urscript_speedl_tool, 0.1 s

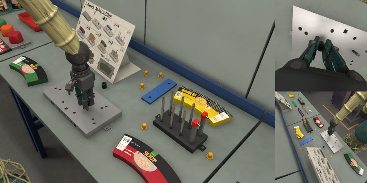R -208 704 750, -1 100 0, -70 0 72, 20. Base. Camera 784, 0 65 76, 100 -1 0

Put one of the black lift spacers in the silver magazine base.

speedl(in_tool([0.000, -0.001, 0.064, 0.00, 0.00, 0.00]), a=5)
rq_move(234)
set_base([0.000, 0.000, 0.00])
